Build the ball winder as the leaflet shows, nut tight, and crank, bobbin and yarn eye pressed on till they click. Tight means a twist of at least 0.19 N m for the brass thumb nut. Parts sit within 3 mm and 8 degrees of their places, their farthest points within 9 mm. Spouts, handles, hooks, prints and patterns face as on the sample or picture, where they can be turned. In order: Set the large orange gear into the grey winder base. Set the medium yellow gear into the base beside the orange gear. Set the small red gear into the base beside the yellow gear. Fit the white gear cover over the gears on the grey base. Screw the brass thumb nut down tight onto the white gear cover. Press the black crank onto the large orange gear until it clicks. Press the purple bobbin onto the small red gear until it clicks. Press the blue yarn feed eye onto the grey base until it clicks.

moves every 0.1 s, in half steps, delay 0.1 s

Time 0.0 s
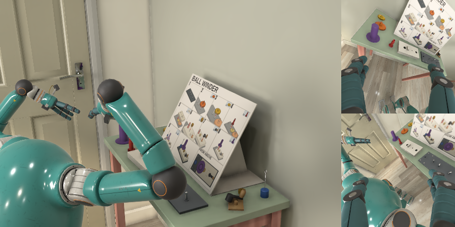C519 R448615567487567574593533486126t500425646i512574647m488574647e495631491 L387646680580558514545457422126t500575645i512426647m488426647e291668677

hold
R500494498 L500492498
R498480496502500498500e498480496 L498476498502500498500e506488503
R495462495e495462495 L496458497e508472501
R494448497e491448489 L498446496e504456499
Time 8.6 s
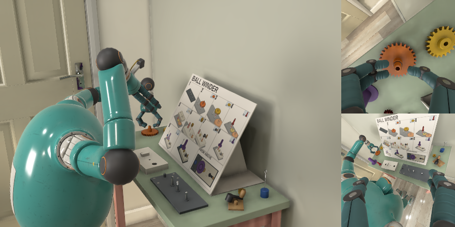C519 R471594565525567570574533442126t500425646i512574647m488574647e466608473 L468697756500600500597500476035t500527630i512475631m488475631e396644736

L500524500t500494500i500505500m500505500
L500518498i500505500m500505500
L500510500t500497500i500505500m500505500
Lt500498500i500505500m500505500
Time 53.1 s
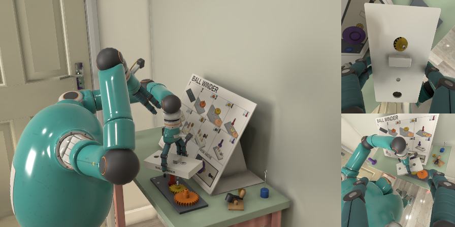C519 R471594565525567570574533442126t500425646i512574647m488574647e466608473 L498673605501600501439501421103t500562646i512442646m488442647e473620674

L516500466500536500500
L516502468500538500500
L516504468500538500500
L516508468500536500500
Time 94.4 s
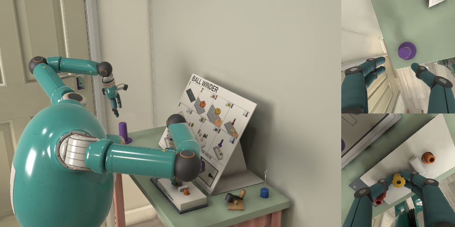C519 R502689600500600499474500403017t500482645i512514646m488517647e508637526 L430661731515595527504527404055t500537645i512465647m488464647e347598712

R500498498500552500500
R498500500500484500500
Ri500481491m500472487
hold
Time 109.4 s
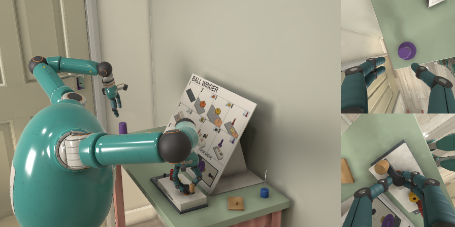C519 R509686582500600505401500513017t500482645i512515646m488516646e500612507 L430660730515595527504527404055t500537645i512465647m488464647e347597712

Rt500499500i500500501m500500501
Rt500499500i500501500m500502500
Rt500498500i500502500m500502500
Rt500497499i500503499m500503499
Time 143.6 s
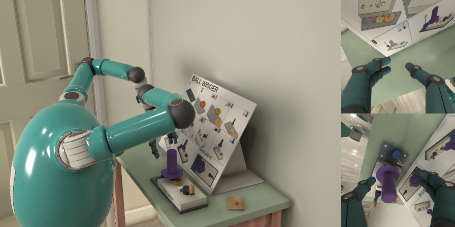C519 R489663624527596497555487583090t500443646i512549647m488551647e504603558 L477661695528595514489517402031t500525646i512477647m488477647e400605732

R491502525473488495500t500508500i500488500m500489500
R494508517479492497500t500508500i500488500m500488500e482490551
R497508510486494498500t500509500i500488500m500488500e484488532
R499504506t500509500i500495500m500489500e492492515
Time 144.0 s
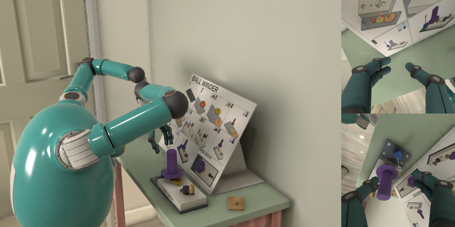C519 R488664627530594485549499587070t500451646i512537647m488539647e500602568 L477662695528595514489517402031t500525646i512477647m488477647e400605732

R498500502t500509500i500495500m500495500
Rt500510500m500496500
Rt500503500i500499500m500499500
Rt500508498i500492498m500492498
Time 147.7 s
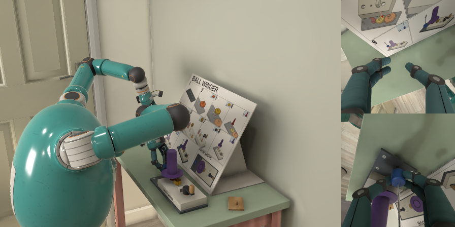C519 R488688628530594484549500587021t500479645i512517646m488517646e502615573 L477661695528595514489517402031t500525646i512477647m488477647e400605732

R500504500500510502500
R500506500500514502500
R500506498502516502500
R500508498502514500500
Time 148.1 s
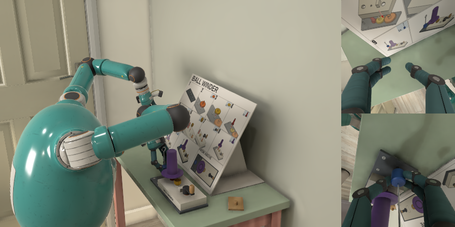C519 R488689628528594482554500584021t500479645i512517646m488517646e502615573 L477661695528595514489517402031t500525646i512477647m488477647e400605732

R500508500
R500510500
R500510500
R500512500
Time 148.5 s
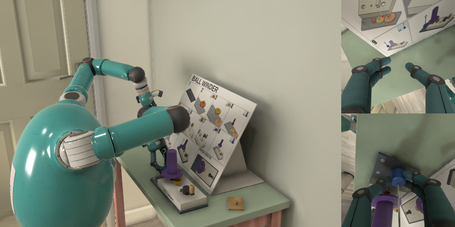C519 R488691628527594481559499581021t500479645i512517646m488517646e502617574 L477661695528595514489517402031t500525646i512477647m488477647e400605732

R500512500
R500510500
R500510500
R500510500
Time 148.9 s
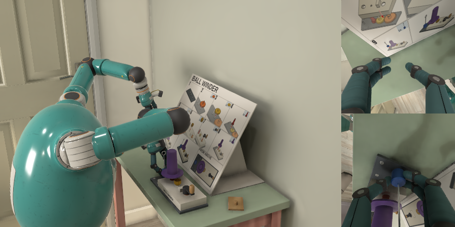C519 R488694628527594481559499581021t500479645i512517646m488517646e502618574 L477661695528595514489517402031t500525646i512477647m488477647e400605732

R500510500
R500514500
R500518500
R500520498
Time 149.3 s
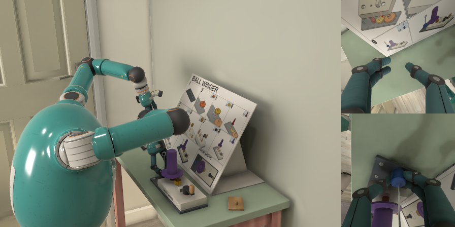C519 R488695628528594481559499581021t500479645i512517646m488517646e502619574 L477661695528595514489517402031t500525646i512477647m488477647e400605732

R500524498
R500528498
R500532498
hold
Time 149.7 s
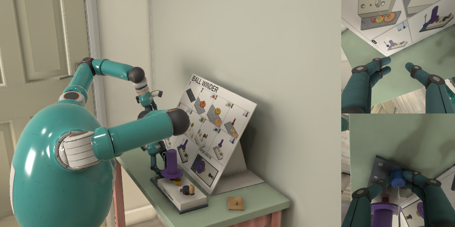C519 R488695628528594481559498581021t500479644i512517645m488517645e502619574 L477662695528595514489517402031t500525646i512477647m488477647e400605732

R502500502500500500500 L502502502
R500500500498500502500
hold
hold
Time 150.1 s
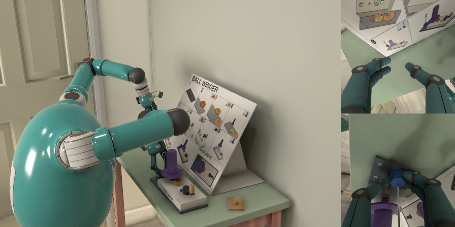C519 R488695628527594481559499580021t500478644i512516645m488517645e502619574 L477662695528595514489517402031t500525646i512477647m488477647e400605732

hold
hold
R500504498t500530486i500478492m500478491
R498504498t500515495i500489497m500489497
Rt500499500i500499500m500499500
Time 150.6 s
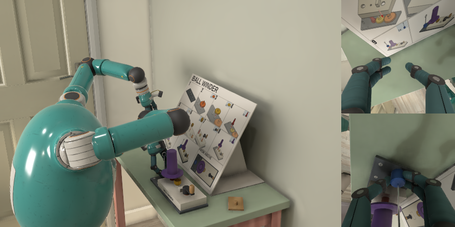C519 R488695628527594481559499580022t500478644i512517645m488517646e502619574 L477662695528595514489517402031t500525646i512477647m488477647e400605732

Rt500498500i500501500m500501500
R500504498t500498500i500502500m500502500
Rt500497500i500503500m500503500
R500498498t500494500i500508500m500508500
R498480498i500510500m500510500
R498460500t500497501i500508501m500507501
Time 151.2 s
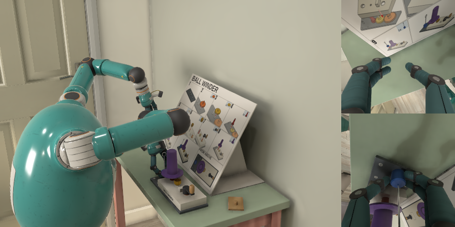C519 R488695628527594481559499580032t500473645i512521646m488522646e502619574 L477662695528595514489517402031t500525646i512477647m488477647e400605732

R500436500i500504501 L500500500
R502418500500500502500
R500404500502498502500
R500402498506498503500t500496500i500504500m500504500
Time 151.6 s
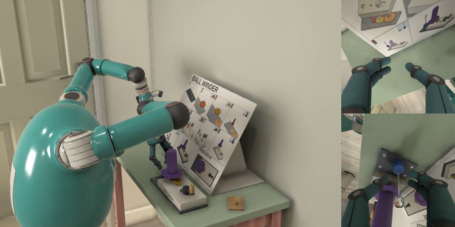C519 R488679628527595482559499581042t500470646i512529646m488529647e501608571 L477662695528595514489517402031t500525646i512477647m488477647e400605732

R498418496519498504500t500491500i500509500m500509500
R495438495531498506500i500508500
R491446491537496507500
R487450490538496509500
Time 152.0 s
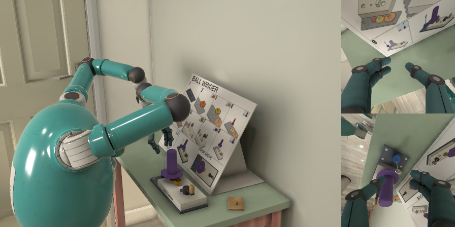C519 R487662628524597498558487581057t500462646i512536646m488536647e503602558 L477662695528595514489517402031t500525646i512477647m488477647e400605732

R481460490533496508500
R477470491529496506500
R479488493523498505500
R485502494515498504500
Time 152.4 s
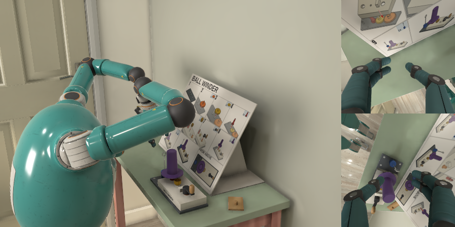C519 R483654626519596523556471577059t500461646i512537646m488537647e505603546 L477662695528595514489517402031t500525646i512477647m488477647e400605732

hold
R498502500
R498502500500500500500
hold
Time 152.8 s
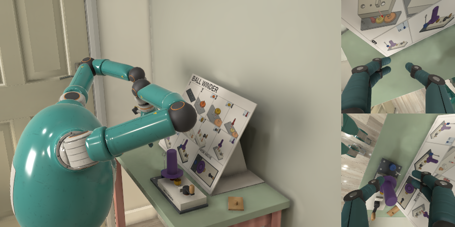C519 R481655626517595527556468576059t500461646i512537646m488537647e506604544 L477662695528595514489517402031t500525646i512477647m488477647e400605732

R500500500
hold
hold
hold
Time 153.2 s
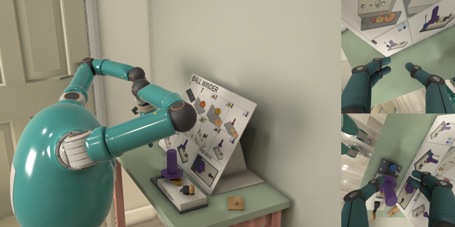C519 R481655626517595527556468576059t500461646i512537646m488537647e506604544 L477662695528595514489517402031t500525646i512477647m488477647e400605732

hold
hold
hold
hold
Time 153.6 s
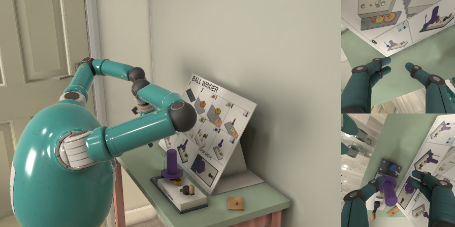C519 R481655626517595527556468576059t500461646i512537646m488537647e506604544 L477662695528595514489517402031t500525646i512477647m488477647e400605732

done
